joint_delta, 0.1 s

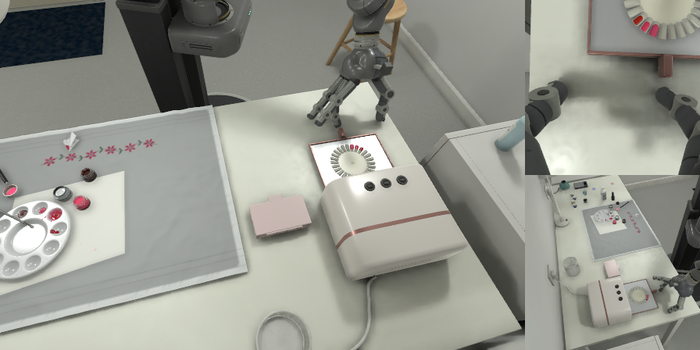R joints -33 38 -60 122 18 23 117, 534 -258 27, 16 -47 -87, -93 -36 2, 101, tips 0 -63 176, 30 124 157, 0 61 178, -30 124 157. Torso joints 576. Camera 353 -838 613, -7 51 -86, 99 16 2

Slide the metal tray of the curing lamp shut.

R528502512485501501487501t500500500m500500500r500500500
